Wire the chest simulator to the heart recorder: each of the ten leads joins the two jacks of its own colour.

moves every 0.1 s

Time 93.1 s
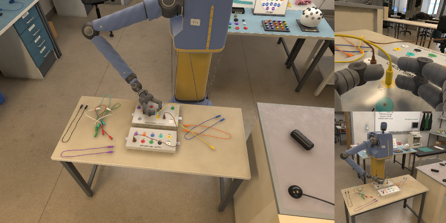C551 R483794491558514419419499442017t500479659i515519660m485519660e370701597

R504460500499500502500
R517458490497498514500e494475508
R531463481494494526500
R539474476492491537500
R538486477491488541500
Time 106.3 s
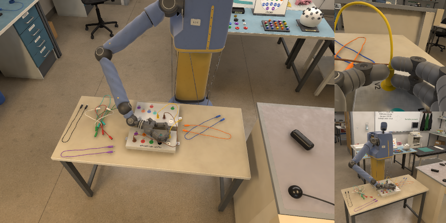C551 R505798448594513469469498405002t500487660i515510660m485512662e390733573

R499504501
hold
hold
R500501502t500522482i500483489m500479486
R500498502t500511491i500493495m500489492
Rt500498498i500504499m500502497
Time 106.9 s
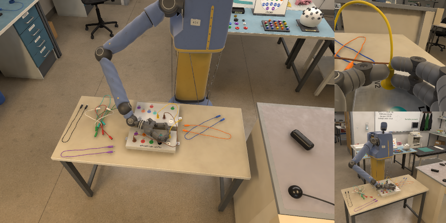C551 R505798448594513469468498405002t500487660i515510660m485512662e390733573

Rt500493499i500509500m500507498
Rt500492500i500510501m500507499
R500497501t500493500i500506501
R498496502t500498500m500502500
R495495503
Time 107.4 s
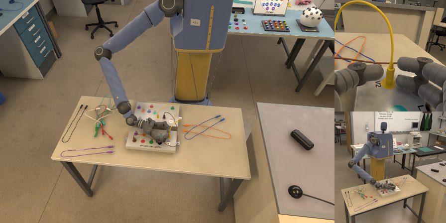C551 R504797448594514468468498405018t500479659i515519660m485519660e389732573

R492490504
R491483504
R493469503e490483505
R493458502498499501500e488477504
R479456501490497510500
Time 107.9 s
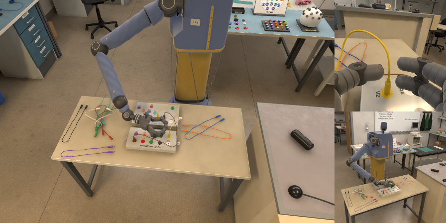C551 R499784449594515469469495405017t500479659i515519660m485519660e385725576

R464463502480495520500
R456474502474492527500
R458488503473488529500
R459494502473485530500
R459496501473483531500
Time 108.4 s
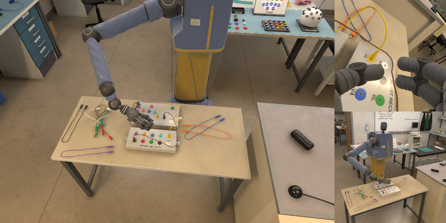C551 R479776450586541471496447415017t500479659i515519660m485519660e376702579

R458496502473480532500
R457496502474477532500
R456496502476474532500e500472489
R457497502478472532500e502475487
R458497502480470532500e503476483
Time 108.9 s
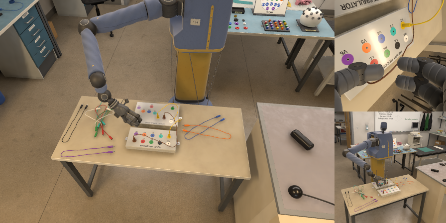C551 R453776451563574476565433465017t500479659i515519660m485519660e374687578

R458497502483468531500e505480482
R457497501485466530500e506483479
R458497502488465529500e507484478
R458501502490463529500e509485478
R458506502493462528500e510488475
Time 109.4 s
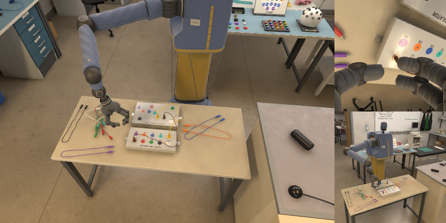C551 R429777452532594485591474531017t500479659i515519660m485519660e376677571

R457515501496462526500e512491475
R455526501498464524500e511496475
R458535501500475517500e509504481
R463544503500488510500e505514489
R475544503500496504500e504518492
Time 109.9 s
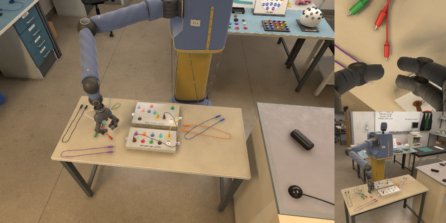C551 R408792452510599491573499569017t500480659i515519660m485519660e380677563

R489538501e505516493
R499525500e505511492
R501510501
hold
hold
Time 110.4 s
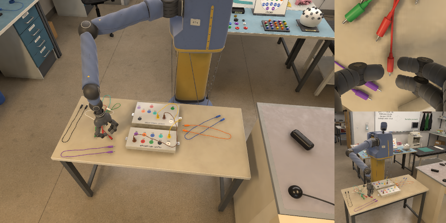C551 R405803452509599491572500569017t500480659i515519660m485519660e381680561

R502508501500499501500
R502518501500497500500
R502520501500498500500
R501515501
R501510501
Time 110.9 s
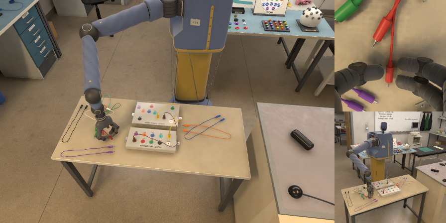C551 R405812452509599492570499571017t500480659i515519660m485519660e382684559

R501506501
R501503501
hold
Ri500500501
hold
Rt500505500i500497501m500496500
R501499501i500496501m500495500
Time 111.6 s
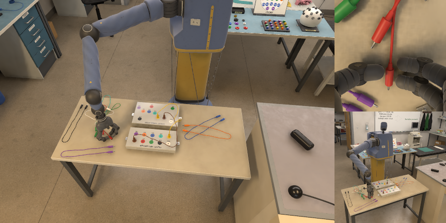C551 R405813452509599492571500571015t500480659i515518659m485518660e382685559

Rt500505500i500496501m500495500
Rt500504500i500496501m500495500
R501499501i500496501m500495500
Rt500498500i500496501m500501500
R501499501t500503497i500498499m500497498
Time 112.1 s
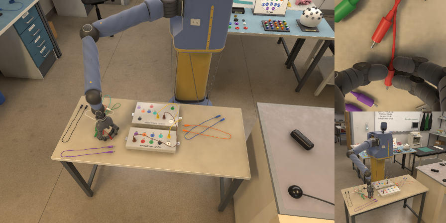C551 R406813452509599492571500571006t500485659i515512660m485513661e382685559

R501498501t500504498m500496498
R501495501t500504498
R501489501
R501485501
R501479501t500503498i500498499
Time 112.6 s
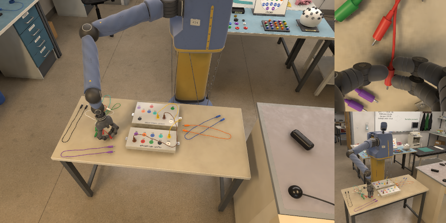C551 R406810452509599492571500571005t500486658i515512659m485513660e382683560

R501477500
R501483500t500504498i500497499m500496498
Rt500505498m500495498
R501498501i500497499
Rt500506497i500496499
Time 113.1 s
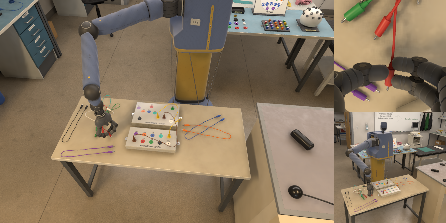C551 R405804452509599491571500571004t500486658i515512659m485513660e381681561

R501495501t500507496i500496498m500494497
R502481501i500495498m500493497
R501465502t500508496e498486502
R498449504t500508495i500495497m500492496
R494441509499501499500
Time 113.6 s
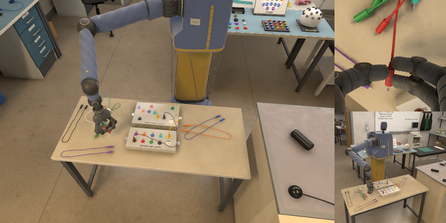C551 R405792453509599491570500571003t500487659i515511660m485513661e379676564

R490438515498504498500t500509495i500494497m500491496
R485438520497507497500
R483438523495510495500t500510494i500493496m500490495
R482439524493513493500
R482440524492515490500t500511493i500492496
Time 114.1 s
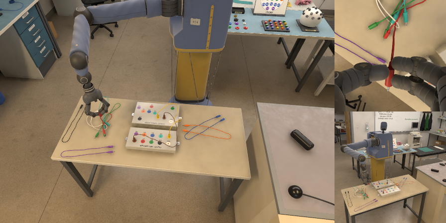C551 R397760462513597481580501560003t500487659i515511660m485512661e370669586

R482440524491516488500
R482440524491518487500t500512492i500492495m500489494
R482440524490520485500
R482441524490520482500
R482441525490520480500t500514491i500490494m500487493e497509559
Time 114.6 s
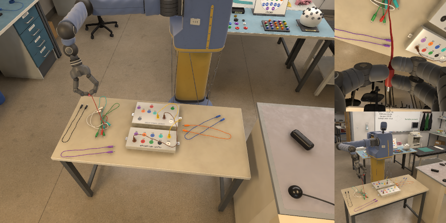C551 R388729474526587458594487531002t500487659i515511660m485512661e364669618

R482441524490520478500
R482441524490520477500e502515554
R482441524491518476500e505514550
R482438524491518473500t500515490i500489493m500486492e505517547
R483438523491516473500e506518541
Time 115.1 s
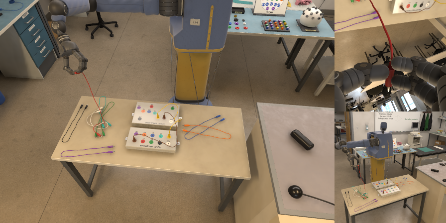C551 R379702485537567436589455505002t500487659i515510660m485512661e365676645

R488439518492514474500t500516489i500488493m500485492e505517530
R491438513493512475500e504516520
R495437509494509476500e503513511
R498436504495507477500t500518488i500487492m500484491e502509503
R500435502495506479500e500506498
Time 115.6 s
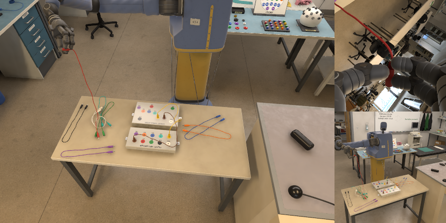C551 R373669491546540421560420494002t500487659i515510660m485512661e367683654

R501434501496505482500e499503492
R502434502496504485500t500519487i500486491m500482490e497499488
R502433501497502489500e496492481
R502434501498501493500e495486475
R502439500499501496500t500520486i500485491
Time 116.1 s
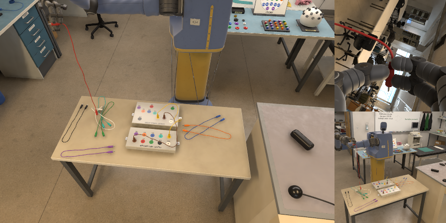C551 R373631492548522415535406495002t500487659i515510660m485512661e365680645

R502446501t500521485i500484490m500481489
R502466501
R502487502
Rt500522484i500483489m500480488
hold
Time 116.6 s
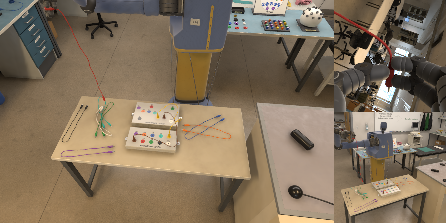C551 R373616491548521415533406496002t500487659i515510660m485513661e364675638

hold
Rt500523483i500482488m500479487
R503498500
R503498501
R503498501t500524482i500481488m500478487
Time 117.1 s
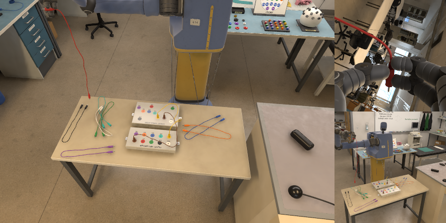C551 R373617491548521415533406496002t500487659i515510660m485513661e364675638

hold
hold
hold
hold
hold
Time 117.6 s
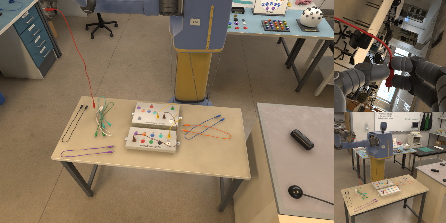C551 R373617491548521415533406496001t500487659i515510660m485513661e364675638

hold
hold
hold
hold
hold
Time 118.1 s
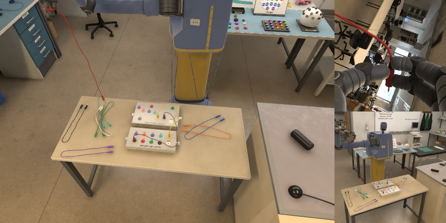C551 R373617491548521415533406496001t500487659i515510660m485513661e364675638

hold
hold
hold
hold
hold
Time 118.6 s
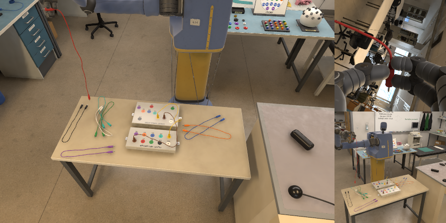C551 R373617491548521415533406496001t500487659i515510660m485513661e364675638

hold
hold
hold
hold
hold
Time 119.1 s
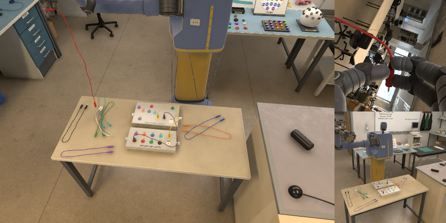C551 R373617491548521415533406496001t500487659i515510660m485512661e364675638

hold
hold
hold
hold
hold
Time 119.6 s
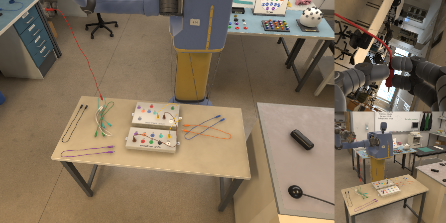C551 R373617491548521415533406496001t500487659i515510660m485512661e364675638

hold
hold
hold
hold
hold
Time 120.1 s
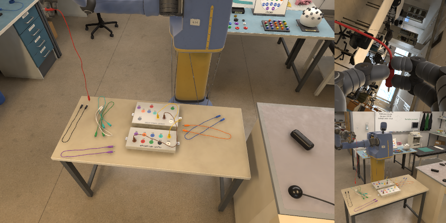C551 R373617491548521415533406496001t500487659i515510660m485512661e364675638

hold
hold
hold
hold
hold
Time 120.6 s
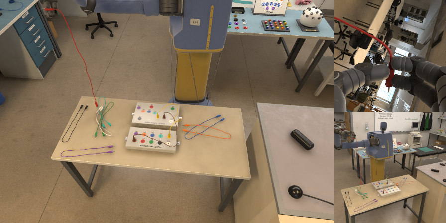C551 R373617491548521415533406496001t500487659i515510660m485512661e364675638

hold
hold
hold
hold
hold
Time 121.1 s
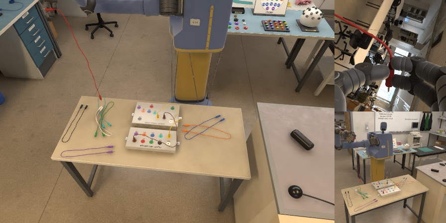C551 R373617491548521415533406496001t500487659i515510660m485512661e364675638

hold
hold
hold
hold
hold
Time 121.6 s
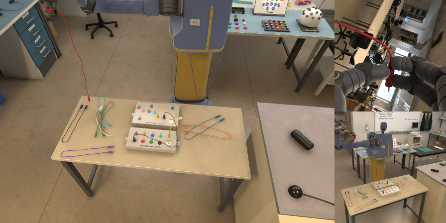C551 R373617491548521415533406496001t500487659i515510660m485512661e364675638

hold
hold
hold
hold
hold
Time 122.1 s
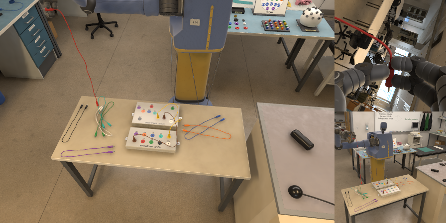C551 R373617491548521415533406496001t500487659i515510660m485512661e364675638

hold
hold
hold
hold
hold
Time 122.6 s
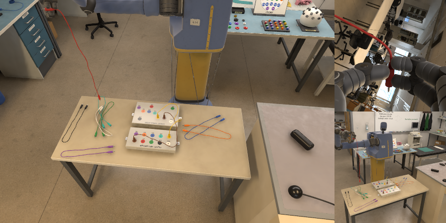C551 R373617491548521415533406496001t500487659i515510660m485512661e364675638

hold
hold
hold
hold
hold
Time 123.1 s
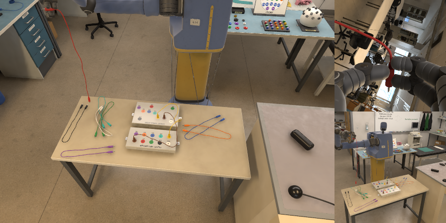C551 R373617491548521415533406496001t500487659i515510660m485512661e364675638

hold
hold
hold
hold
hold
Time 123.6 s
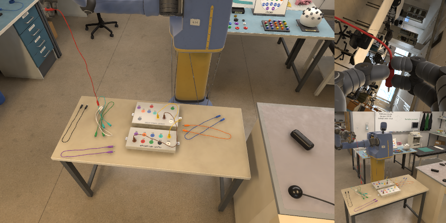C551 R373617491548521415533406496001t500487659i515510660m485512661e364675638

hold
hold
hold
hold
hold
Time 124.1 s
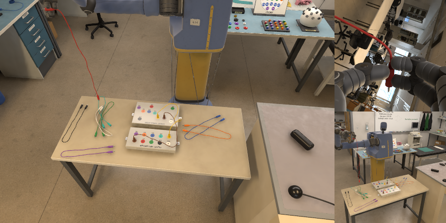C551 R373617491548521415533406496001t500487659i515510660m485512661e364675638

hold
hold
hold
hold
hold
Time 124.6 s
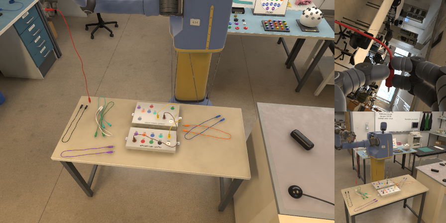C551 R373617491548521415533406496001t500487659i515510660m485512661e364675638

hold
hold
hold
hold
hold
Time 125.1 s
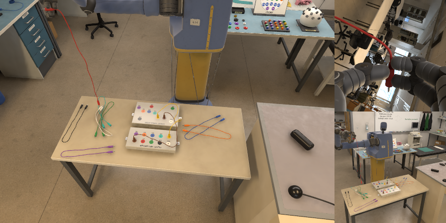C551 R373617491548521415533406496001t500487659i515510660m485512661e364675638

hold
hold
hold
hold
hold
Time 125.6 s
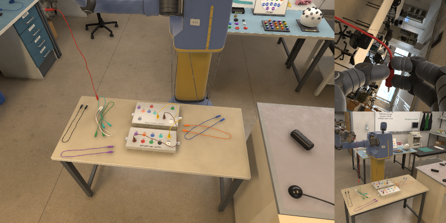C551 R373617491548521415533406496001t500487659i515510660m485512661e364675638

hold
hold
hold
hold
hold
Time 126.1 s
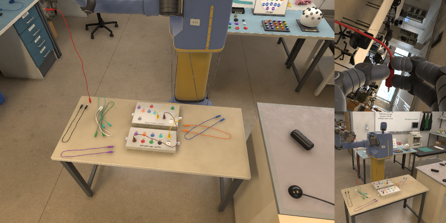C551 R373617491548521415533406496001t500487659i515510660m485512661e364675638

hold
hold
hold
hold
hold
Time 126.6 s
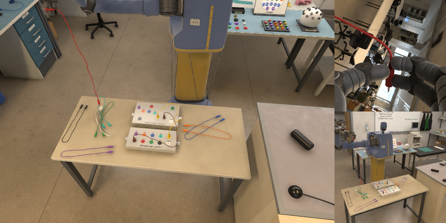C551 R373617491548521415533406496001t500487659i515510660m485512661e364675638

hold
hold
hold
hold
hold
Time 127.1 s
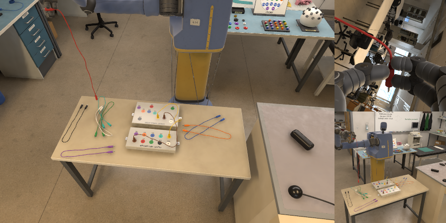C551 R373617491548521415533406496001t500487659i515510660m485512661e364675638

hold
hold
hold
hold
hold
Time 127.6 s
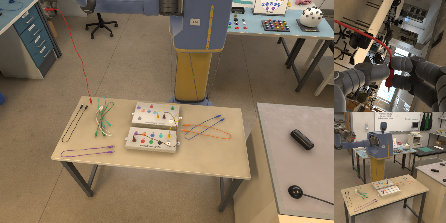C551 R373617491548521415533406496001t500487659i515510660m485512661e364675638

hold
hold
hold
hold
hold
